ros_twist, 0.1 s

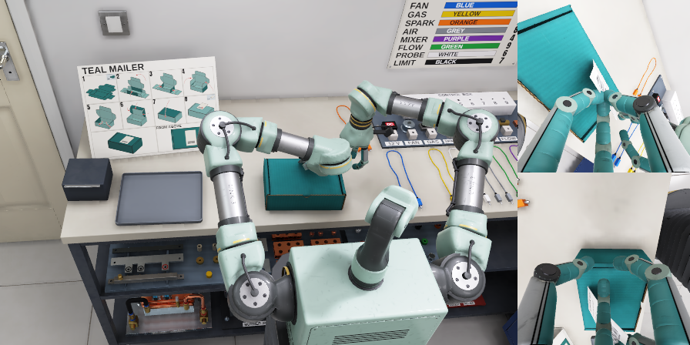R 534 -135 948, 3 -1 -100, -82 56 -3, 30, tips 0 -23 147, 20 11 147, -20 11 147. L 510 -21 983, 68 -4 -73, 73 -4 68, 0, tips 0 7 145, 5 -3 145, -5 -4 145. Base. Camera -453 302 1977, 68 -11 -73, -12 -99 4

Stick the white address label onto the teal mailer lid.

right_twist: {linear: {x: 0.007, y: 0.016, z: -0.002}, angular: {x: 0.00, y: 0.00, z: 0.00}}
right_gripper: {position: 0.029}
right_thumb: {thumb_x: 0.000, thumb_y: 0.000, thumb_z: 0.000}
right_index: {index_x: 0.000, index_y: 0.000, index_z: 0.000}
right_middle: {middle_x: 0.000, middle_y: 0.000, middle_z: 0.000}
left_twist: {linear: {x: -0.069, y: 0.014, z: -0.177}, angular: {x: 0.00, y: 0.00, z: 0.00}}
left_gripper: {position: 0.046}
left_thumb: {thumb_x: 0.000, thumb_y: 0.000, thumb_z: 0.000}
left_index: {index_x: 0.000, index_y: 0.000, index_z: 0.000}
left_middle: {middle_x: 0.000, middle_y: 0.000, middle_z: 0.000}
cmd_vel: {linear: {x: 0.000, y: 0.000}, angular: {z: 0.00}}
